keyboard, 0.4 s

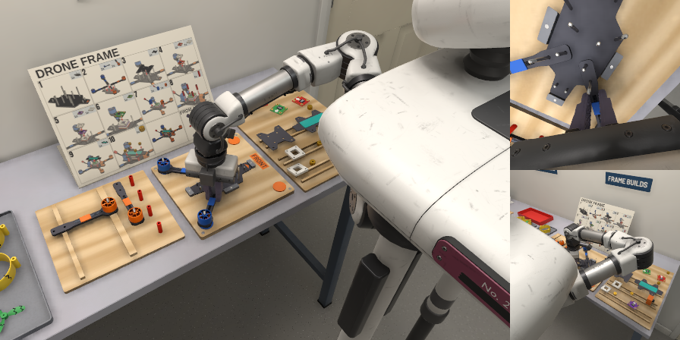R -81 770 697, 0 100 0, 98 0 -20, 14. Base. Camera 800, 2 70 71, 100 -2 0

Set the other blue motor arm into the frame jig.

> f2 z15
